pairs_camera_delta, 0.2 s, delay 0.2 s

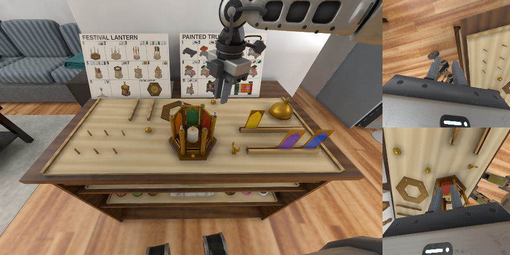R 92 -94 430, -1 70 72, 52 61 -59, 20. L -460 90 238, 0 69 72, 45 -64 62, 30. Base. Head -9 46. Camera 428, 0 -70 -72

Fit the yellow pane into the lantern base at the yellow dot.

R: position x=+94 y=-1 z=+14 rotation rx=+0.2 ry=+14.4 rz=+14.4 | L: position x=+0 y=+0 z=+0
